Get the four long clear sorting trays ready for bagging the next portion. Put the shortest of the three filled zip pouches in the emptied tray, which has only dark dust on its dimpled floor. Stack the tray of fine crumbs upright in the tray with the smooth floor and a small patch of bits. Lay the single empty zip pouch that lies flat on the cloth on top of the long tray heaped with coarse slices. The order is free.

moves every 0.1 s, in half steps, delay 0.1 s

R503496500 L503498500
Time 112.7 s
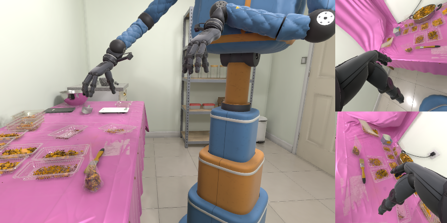C512 R432528460500600500436500423096t517487622i529606624m506607625r482607621e473438540 L528502418500600500564500577096t517513622i529394624m506393625r482393621e614469405

R498496488494500505500t500506502i499494501m500494500r501494500 L509498485
R490496469486500511500t500511502i499489501m500488500r501488500 L517498460
R481496448477500519500t500512501i499488501m500488500r501488500 L528498433
R472496432472500526500t500512500i499488500m500488500r501489500 L534498415
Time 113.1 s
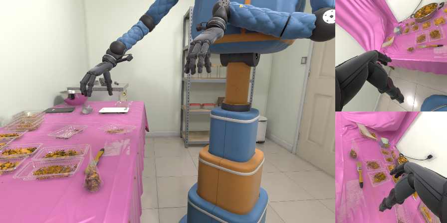C512 R430527455494600493436491423086t517495624i528597625m506598625r483598621e475441539 L530502412500600500564500577096t517513622i529394624m506393625r482393621e617469403

R473496426469500528500t500510500i499488500m500488500r501488500 L537498407e550480441
R473494424467500530500t500511500i499489500m500488500r501488500 L539498406e550476441
R478490420480500519500t500512500i499489500m500488500r501488500 L539498406e550474448
R482480406497500503500t500511500i500495500m500490500r501494500 L536498405e549470452
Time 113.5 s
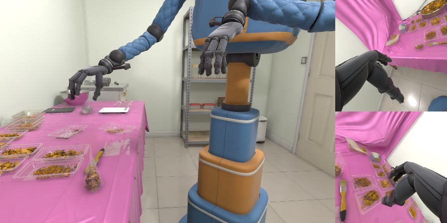C512 R423527438476593471441462429057t517509624i527582625m506583625r484583621e486456529 L538502391500600500564500577096t517513622i529394623m506393625r482393621e628465391

R483470395508502494500t500503500i500495500m500495500r500495500 L536496405e547466453
R487470396512502490500t500502500i500497500m500497500r500496500 L538498404e547466456
R492472408512500490500t500499500i500499500m500499500 L538498404e544466459
R494472427509500492500t500507499i500496499m500497499 L537498407e539464463
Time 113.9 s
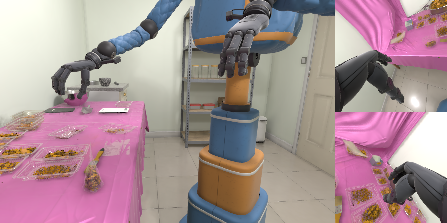C512 R419522415480595476439469427044t517516624i526576625m506576625r485576621e479455510 L545502370500600500564499577096t517513622i529394623m506393625r482393621e638457381

R497480456506500495500t500502500i500499500m500499500 L537498407e536462468
R500490484t500505500i500496500m500498500 L537498407e533462470
Rt500499500i500501500m500501500 L533496418
Rm500501500 L526496434
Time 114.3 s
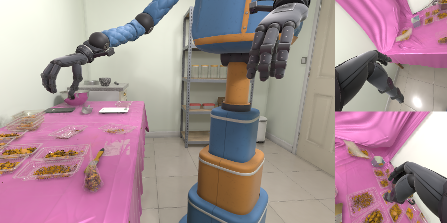C512 R419519407483597480438474426037t517520624i526573625m506574624r485575621e475450499 L553502349500600500564499577096t517513622i529394623m506393625r482393621e647449373

L517498458
hold
L503498500
hold
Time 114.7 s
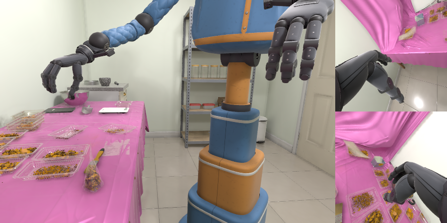C512 R419519407483597480438474426040t517518624i526575624m506575624r485575621e475450499 L556502341500600500564500577096t517513622i529394623m506393625r482393621e650445370

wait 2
L501496502
R504496502 L503496503
hold
R503496503
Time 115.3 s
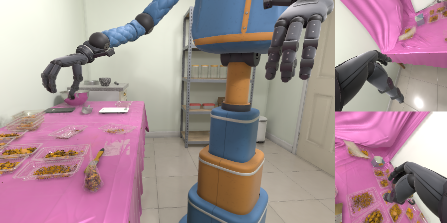C512 R419519407483597480438474426040t517518624i526575624m506575624r485575621e475450499 L556502341500600500564500577096t517513622i529394623m506393625r482393621e650445370

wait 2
R501496502
L501496502
hold
Re497506500 Le499504496
hold
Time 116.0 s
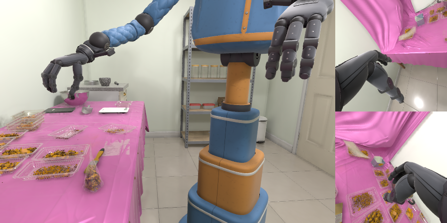C512 R419519407483597480438474426040t517518624i526575624m506575624r485575621e475450500 L556501342500600500564500577096t517513622i529394623m506393625r482393621e650445370

Re495510504 Le499508496
Re494510505 Le499510496
Re494512505 Le501512494
Re494512505 Le499512493
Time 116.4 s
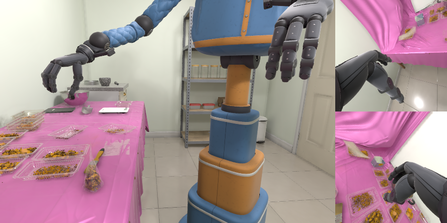C512 R419519407483597480438474426040t517518624i526575624m506575624r485575621e474453501 L556502342500600500564500577096t517513622i529394623m506393625r482393621e650447370

Re494514505 Le499514493
Re492516506 Le499516493
Re492516506 Le499518493
R501494502e491518508 Le499518493
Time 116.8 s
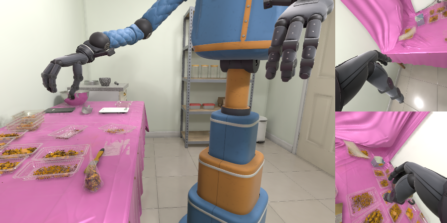C512 R419519407483597480438474426040t517518624i526575624m506575624r485575621e472456503 L556502342500600500564500577096t517513622i529394623m506393625r482393621e651450368

R501494502e491520508 L501496502e498520491
Re491520508 Le498522491
Re489522506 Le498522491
Re489522506 L501496502e497524490
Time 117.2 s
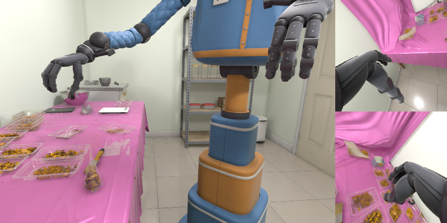C512 R419519407483597480438474426040t517518624i526575624m506575624r485575621e470460506 L556501342500600500564500577096t517513622i529394623m506393625r482393621e651455367

Re489524506 Le497524490
Re488524507 Le497526490
Re487526506 Le495528488
Re487528506 Le495528488
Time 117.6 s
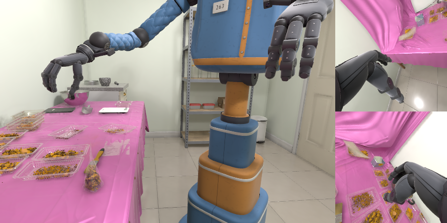C512 R419518407483597480438474426040t517518624i526575624m506575624r485575621e468466508 L556501342500600500564500577096t517513622i529394623m506393625r482393621e651460364

Re488528505 Le494528487
Re487526503 Le493528488
Re487526503 Le493528488
Re488526502 L501496502e493528488
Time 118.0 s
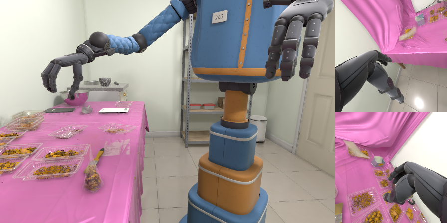C512 R419519407483597480438474426040t517518624i526575624m506575624r485575621e465472510 L556501342500600500564500577096t517513622i529394623m506393625r482393621e650466362

Re488526502 Le493528488
R501496502e487526500 Le490528488
Re487526500 Le490530488
Re489526499 Le490528488
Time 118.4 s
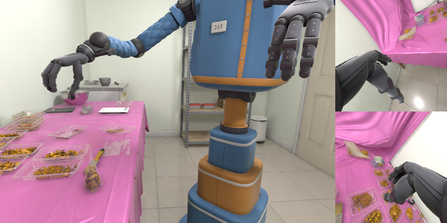C512 R419519407483597480438474426040t517518624i526575624m506575624r485575621e463478511 L556501342500600500564500577096t517513622i529394623m506393625r482393621e648472359

Re489526499 Le490526488
Re487526497 Le489526486
Re487526497 Le487528487
Re487526497 Le487528487
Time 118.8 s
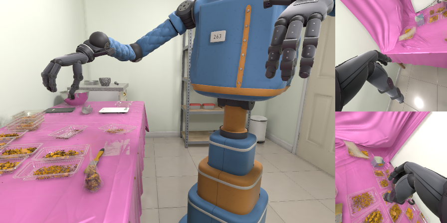C512 R419518407483597480438474426040t517518624i526575624m506575624r485575621e460483511 L556501342500600500564500577096t517513622i529394623m506393625r482393621e646478356

Re489526496 Le486528486
Re489526496 Le486528486
Re488526495 Le484526484
Re488526495 Le483528486
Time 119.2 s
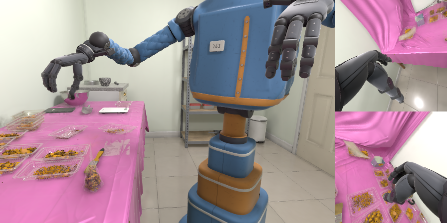C512 R419519407483597480438474426040t517518624i526575624m506575624r485575621e458489511 L556501342500600500564500577096t517513622i529394623m506393625r482393621e644484353

Re488526495 Le483528486
Re489526493 Le482526484
Re488526492 Le482526484
Re488526492 Le480526485
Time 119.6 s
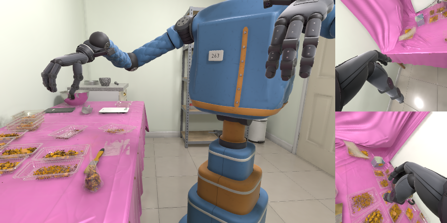C512 R419519407483597480438474426040t517518624i526575624m506575624r485575621e455495511 L556501342500600500564500577096t517513622i529394623m506393625r482393621e640490350

Re488526492 Le480526485
Re488526492 Le480524485
Re487526490 Le479522484
Re487528490 Le478524482
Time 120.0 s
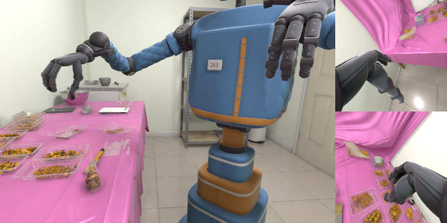C512 R419518407483597480438474426040t517518624i526575624m506575624r485575621e453500510 L556501342500600500564500577096t517513622i529394623m506393625r482393621e636495347

Re487528487 L501498502e476526484
Re487528487 Le476524484
Re487528487 Le476522484
Re487528487 Le480516482
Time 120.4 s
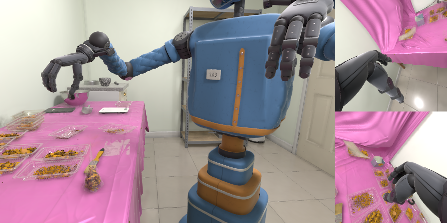C512 R419518407483597480438474426040t517518624i526575624m506575624r485575621e450506508 L556501342500600500564500577096t517513622i529394623m506393625r482393621e631500343

Re487524487 Le489504483
Re490520488 Le497498484
Re491518489 Le500498487
R503500503e491518489 L504500502e498498488
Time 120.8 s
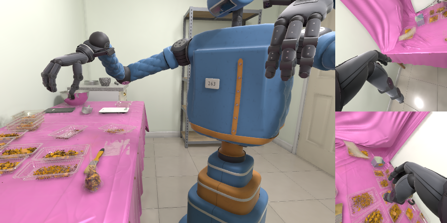C512 R419518407483597480438474426040t517518624i526575624m506575624r485575621e447511506 L556501342500600500564500577096t517513622i529394623m506393625r482393621e629502339

Re493518488 Le500500490
Re493516488 L501500502e498500491
Re493512488 Le499498493
hold
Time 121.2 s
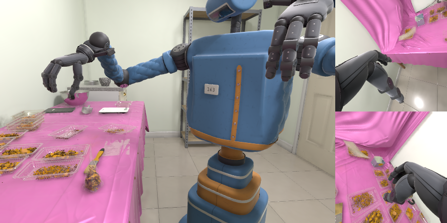C512 R419519407483597480438474426040t517518624i526575624m506575624r485575621e446515505 L556501342500600500564500577096t517513622i529394623m506393625r482393621e628501337

Re495510491 Le499500496
R503498500
Re497510490 Le496504495
hold
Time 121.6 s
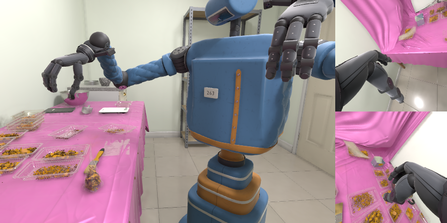C512 R419519407483597480438474426040t517518624i526575624m506575624r485575621e445517504 L556502342501600500564500577096t517513622i529394623m506393625r482393621e629501336

R501500502 L501500502
hold
hold
hold
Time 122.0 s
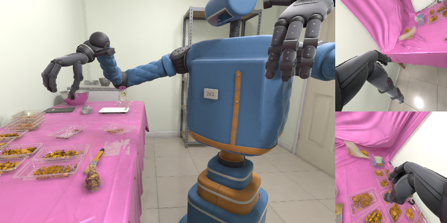C512 R419519407483597480438474426040t517518624i526575624m506575624r485575621e444517503 L556501342500600500564500577096t517513622i529394623m506393625r482393621e628501335

R501502502e498508494 L501502502e500504497
R501512502e498524488 L500512500e499512496
R500528500e499542486 L500526500e496528493
R499542498502500499500e497554487 L500540500e498538491
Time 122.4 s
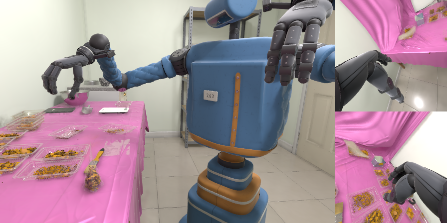C512 R419521407483597480438474426040t517518624i526575624m506575624r485575621e444519503 L556504342500600500564500577096t517513622i529394623m506393625r482393621e628502335

R502552499e497560490 L502550499e502544490
R503550500e496558493 L502550499502500499500e502542490
R503542500e495552491 L501542502e500538490
R501534502e495548491 L503536503e497536490
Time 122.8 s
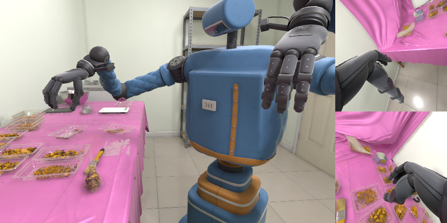C512 R419533407484597481438475426040t517518624i526575624m506575624r485575621e444532501 L555515341501600501564499577096t517513622i529394623m506393625r482393621e629511333

R503532503e494544492 L503532500e498534488
R503534503e494546492 L503534500e498534488
R501536502e492546491 L503536503e498534488
R501534502e492548491 L503536503e498534488
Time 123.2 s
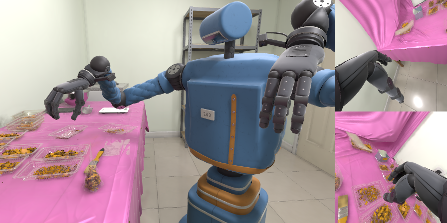C512 R419541407484597481438475426040t517518624i526575624m506575624r485575621e442542500 L556523341501600501564499577096t517513622i529394623m506393625r482393621e629518331

R503526503e491544489 L504528505498500501500e494532487
R505512503498500501500e490534488 L504512505e490522488
R503498503e495516491
L503496503
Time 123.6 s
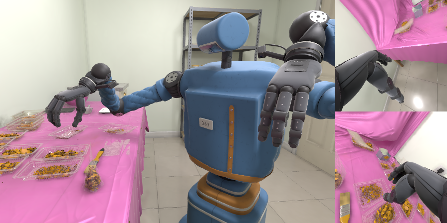C512 R419546407483597480438474426040t517518624i526575624m506575624r485575621e440551499 L556529341500600500564500577096t517513622i529394623m506393625r482393621e628524328

R503496503
hold
hold
R498504491507490499500
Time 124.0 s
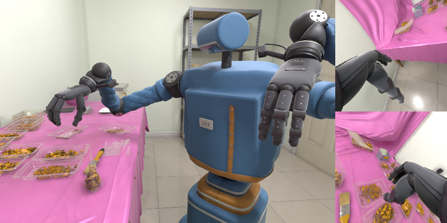C512 R419546407483597480438474426040t517518624i526575624m506575624r485575621e440551499 L556528342500600500564500577096t517513622i529394623m506393625r482393621e628524328

R498506481516478497500
R497510474522470495500
R496512470525464495500
R496514467526462494500
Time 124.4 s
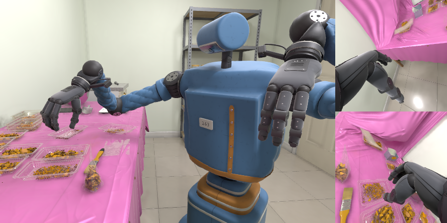C512 R418548403489599491452486413040t517518624i526575624m506575624r485575621e439549493 L556528342500600500564500577096t517513622i529394623m506393625r482393621e628524328

R496514467526462494500
R496514467526462494500
R496514467527462496500
R498514466526462497500
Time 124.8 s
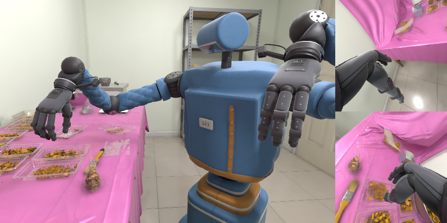C512 R417552396494599509480507402040t517518624i526575624m506575624r485575621e437545480 L556529342501600500564500577096t517513622i529394623m506393625r482393621e628524328

R498514466525462495500
R496514467526462494500
R496516467527462496500
R499520467526464497500
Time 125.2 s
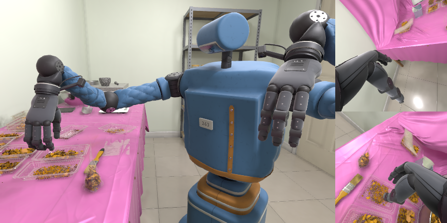C512 R416556389493596527510528404040t517518624i526575624m506575624r485575621e439538464 L556529342501600500564500577096t517513622i529394623m506393625r482393621e628524328

R497526468522470498500
R497534474513480500500
R499538483506490501500
R499524493501496502500
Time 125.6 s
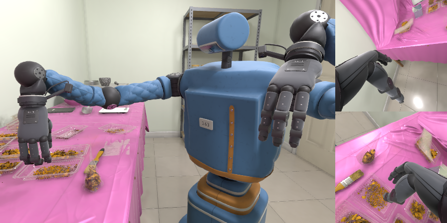C512 R415562382488591539529541413040t517518624i526575624m506575624r485575621e444531449 L556529342500600500564500577096t517513622i529394623m506393625r482393621e628524328

hold
hold
R501516502498502501500
R500534500498504501500
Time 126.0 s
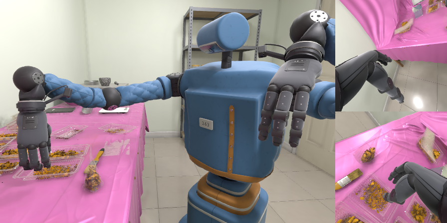C512 R415565381487591539529541414040t517518624i526575624m506575624r485575621e445532447 L556528342500600500564500577096t517513622i529394623m506393625r482393621e628524328

R500538500
R500530500
R501528502
R503526503
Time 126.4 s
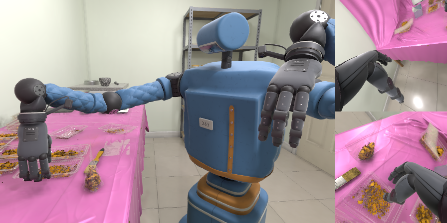C512 R415573381487591539528541413040t517518624i526575624m506575624r485575621e445536448 L556529342500600500564500577096t517513622i529394623m506393625r482393621e628524328

R503520503
R500516503
hold
R503500503
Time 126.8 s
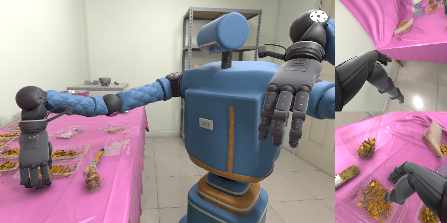C512 R414578381487591539528541413040t517518624i526575624m506575624r485575621e445538449 L556529342500600500564500577096t517513622i529394623m506393625r482393621e628524328

hold
hold
R503502503
R503506503
Ri500501501
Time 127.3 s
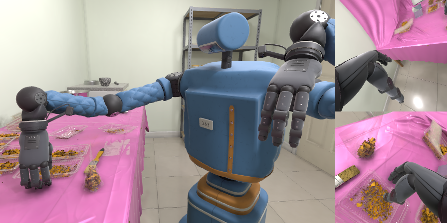C512 R415578381487591538528540413040t517518624i526574624m506575624r485575621e445539449 L556529342500600500564500577096t517513622i529394623m506393625r482393621e628524328

hold
R501504504
Ri500503501
Rt500503500i500498500m500498500r500497500
R501502504t500505500i500495500m500495500r500495500
R499500506r500495500
Rt500504500i500495500m500495500r500495500
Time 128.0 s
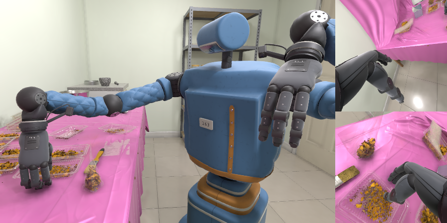C512 R415578381487592538528540413035t517520624i526570625m506573624r485572621e445539449 L556529342500600500564500577096t517513622i529394623m506393625r482393621e628524328

R501498504t500504500i500495500m500495500r500494500
R504500502t500504500i500495500m500495500r500494500
Rt500504500i500495500m500495500r501494500
R501500502t500504500i500495500m500495500r501494500
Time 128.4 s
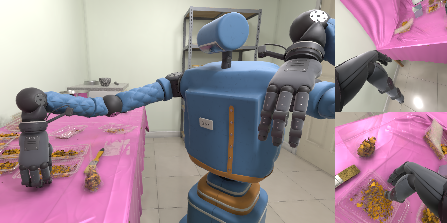C512 R414579381487591539528541413023t517525624i525564625m506566624r486565621e445539449 L556529342500600500564500577096t517513622i529394623m506393625r482393621e628524328

R501500502t500504500i500495500m500495500r501494500
R503500503t500505500i500495500m500495500r501494500
R503500503t500505500i500495500m500495500r501494500
R503500503t500505500i500495500m500495500r501494500
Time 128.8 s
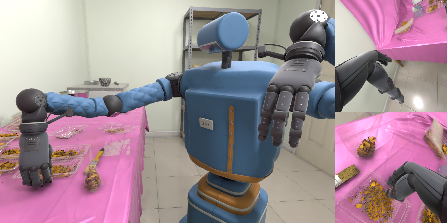C512 R415579381487591539528541413013t517530624i524558625m506560625r486558621e445539449 L556529342500600500564500577096t517513622i529394623m506393625r482393621e628524328

R501500502t500505500i499495500m500495500
R501500502t500505500m500495500
R503500503t500505500m500495500
Rt501512496i499493497m500498498r500496500
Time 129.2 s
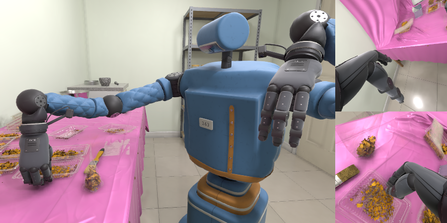C512 R414580381487591539528541413002t517535624i524553625m506554625r487552621e446539449 L556529342500600500564500577096t517513622i529394623m506393625r482393621e628524328

R501498504t503523490i499487494m500496497
R501488504t504532484i498481491m500494496
R501476502t504530485i498481491r501493497
R501462502i498480491m500493497
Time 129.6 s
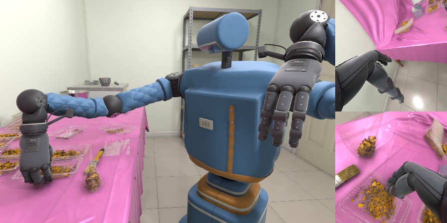C512 R415579381487591539528541413000t517539623i524552624m506551623r487550622e445539449 L556529342500600500564500577096t517513622i529394623m506393625r482393621e628524328

R503456503
R503458503t505530485i498480490
R501468502
R501482502
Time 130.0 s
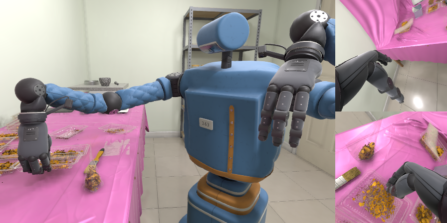C512 R414571381487591539528541413000t517538623i524551625m506550623r487548621e445536448 L556529342500600500564500577096t517513622i529394623m506393625r482393621e628524328

R503492503
hold
hold
hold
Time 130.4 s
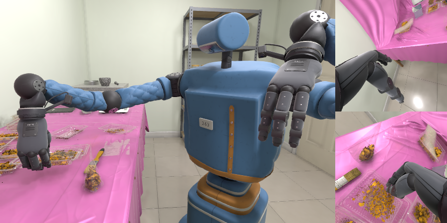C512 R415569381487591539528541413000t517538623i524551625m506550623r487548621e445535448 L556529342500600500564500577096t517513622i529394623m506393625r482393621e628524328

hold
R506482526500504500500
R512466555500508500500
R515460584500512500500e470516580
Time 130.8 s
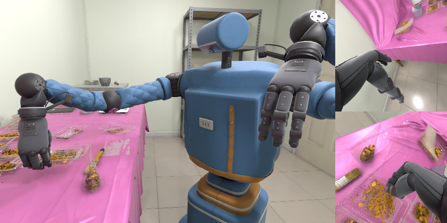C512 R415568383488591539527541413000t517538623i524551625m506550623r487548621e444535450 L556529341500600500564500577096t517513622i529394623m506393625r482393621e628524328

R519464601499516498500e464504605
R520478613499518498500e467494623
R524492617502518499500e478500624
R524500617503518497500e492506619
